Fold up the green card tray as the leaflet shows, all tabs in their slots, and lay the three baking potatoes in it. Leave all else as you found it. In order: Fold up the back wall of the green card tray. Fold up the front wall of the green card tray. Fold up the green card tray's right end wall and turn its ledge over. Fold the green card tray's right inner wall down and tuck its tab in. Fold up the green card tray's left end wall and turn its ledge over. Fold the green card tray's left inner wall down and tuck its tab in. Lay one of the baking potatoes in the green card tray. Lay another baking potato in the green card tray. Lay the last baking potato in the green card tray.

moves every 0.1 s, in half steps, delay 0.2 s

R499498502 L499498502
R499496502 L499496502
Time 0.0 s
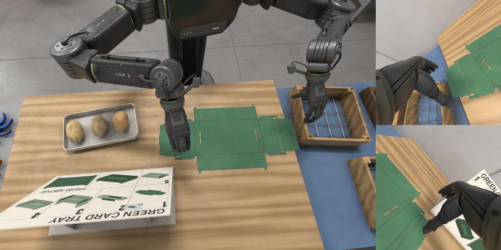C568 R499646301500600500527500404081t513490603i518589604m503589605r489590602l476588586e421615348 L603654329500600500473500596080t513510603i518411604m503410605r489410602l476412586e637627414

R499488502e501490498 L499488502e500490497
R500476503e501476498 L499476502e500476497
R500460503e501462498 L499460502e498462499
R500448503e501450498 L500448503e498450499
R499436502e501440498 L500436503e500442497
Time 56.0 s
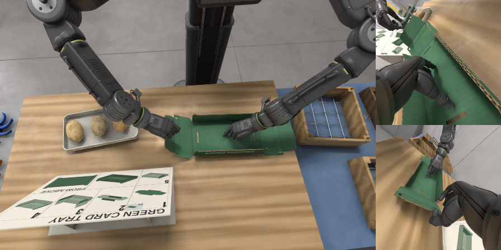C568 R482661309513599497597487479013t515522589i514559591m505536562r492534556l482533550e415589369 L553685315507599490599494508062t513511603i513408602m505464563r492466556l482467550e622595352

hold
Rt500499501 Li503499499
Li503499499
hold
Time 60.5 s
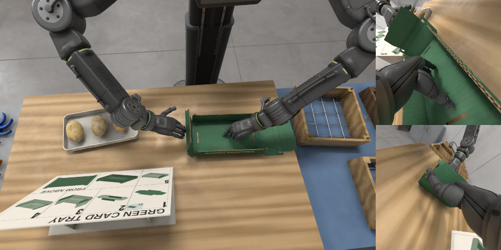C568 R489669313504600500600496502014t577563556i518589604m503590605r490590602l476587586e421593360 L553685315507599490599494508062t513511603i513409603m505464563r492466556l482467550e622595352

R545490503499500522500t499499501m499501501 Li503500500
R538496503500500520500t500499501m499498501 Li503500500
R532502501500500520500t500499501m499498501
R523510500501500516500t500499502m500501500
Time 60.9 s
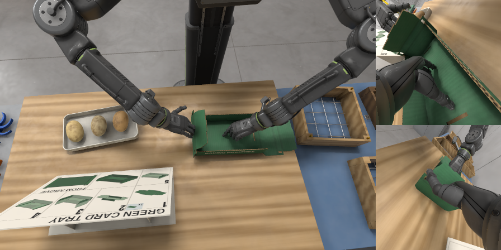C568 R496666314492600500600508502013t576563558i518588604m503588606r490590602l476587586e425591355 L553685315507599490599494508062t513511603i513409603m505464563r492466556l482467550e622595352

R517516500500500513500i501504498m500504498r500501500
R513522500i500507497m501510497r499504499
R512524501t500499501i500508497m501514496r498508498
R512524501t500499501i499503499m500517496r497512496 Li504499499
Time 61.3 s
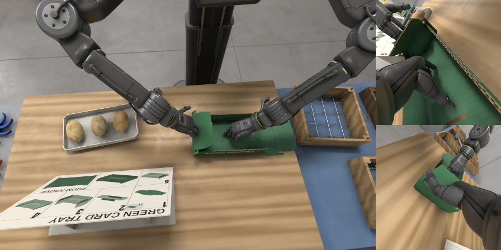C568 R498666314486599499599514501009t576562560i518583605m504584606r490586603l476587586e428592352 L553685315507599490599494508062t513511603i512410603m505464563r492466556l482467550e622595352

R512524501i499498501m500518495r497513495 Li504499499
Rt499500501i498494502r498511495 Li504498499
Ri498492502m500518496r501498501
Rt500500501i498495501m499514497r502492503
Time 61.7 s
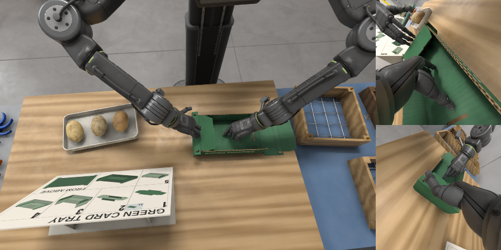C568 R500667314487599499599513501010t575561561i518580606m504588603r487600598l476587586e428592351 L553685315507599490599494508062t513511603i512409603m505464563r492466556l482467550e622595352

Rt500500501i499502500m499501501r502491504
Ri499509498m500491504r501494502
Rt500499501i500517495m500489504
Li505501500
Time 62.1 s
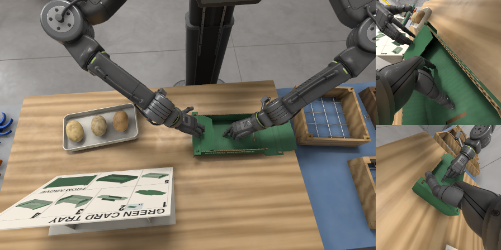C568 R501667314487599500599513502014t575561562i517576608m503599603r489591602l476587586e429592351 L553685315507599490599494509062t513511603i512408602m505464563r492466556l482467550e622595352

Ri501514496m500488503
Rt499500501i501514496m501487503 Li505500500
Ri501514496
Ri502513495
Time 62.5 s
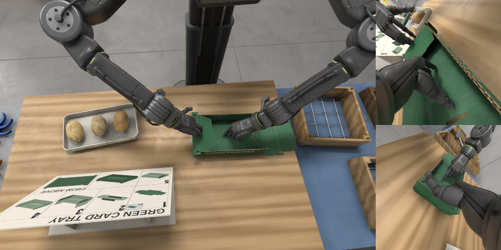C568 R501668314487599499599513502018t575560563i517587605m504595604r489590602l476587586e429593351 L553685315507599490599494508062t513511603i513408603m505464563r492466556l482467550e622595352

Ri502513494 Li504501500
Ri501504498
R490504500502500504500t501500499i499495502 Li504502500
R491492496t501501498i499491504
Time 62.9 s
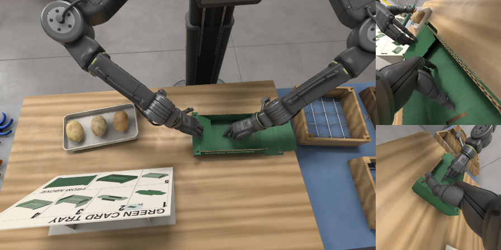C568 R501668314487599499599513502023t574561563i519599600m504594603r489590602l476587586e429593351 L553685315507599490599494509063t513511603i513408602m505464563r492466556l482467550e622595352

R502486494t501501497e504486491
R518484489504500505500t501501497m500491502 Li504502501
R535494486504500511500t501501497m500496501
R545508483506502519500 Li503502500
